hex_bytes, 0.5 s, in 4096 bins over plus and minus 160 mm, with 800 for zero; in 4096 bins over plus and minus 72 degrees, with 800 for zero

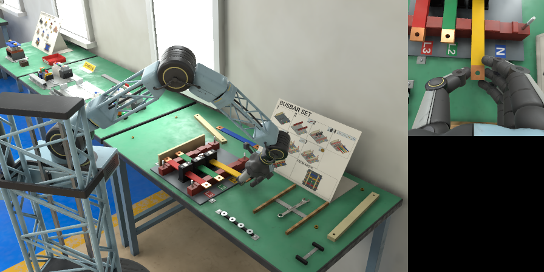R 134 1017 1419, -36 83 43, 76 0 65, 24, tips 0 -21 175, 30 20 177, 0 26 179, -30 16 176. Base. Camera 1066, -2 49 87, 100 4 0

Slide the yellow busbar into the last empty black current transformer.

8387F982A7FB805802EDF80078382E80083F81D80086081D800832810800800800
